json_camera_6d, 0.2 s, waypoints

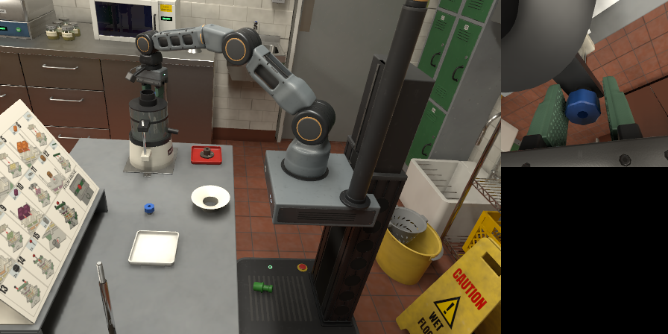R -351 -259 1314, -8 84 54, -95 -23 22, 37. Base. Camera 1555, 9 -84 -54
{"arm": {"position": [-0.351, -0.259, 1.314], "rotation": [-0.311, 0.496, -0.811, -0.947, -0.232, 0.222], "gripper": 0.037}, "base": [0.000, 0.000, 0.000]}

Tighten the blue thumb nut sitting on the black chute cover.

{"arm": {"position": [-0.351, -0.259, 1.312], "rotation": [0.167, 0.546, -0.821, -0.982, 0.021, -0.186], "gripper": 0.037}, "base": [0.000, 0.000, 0.000]}
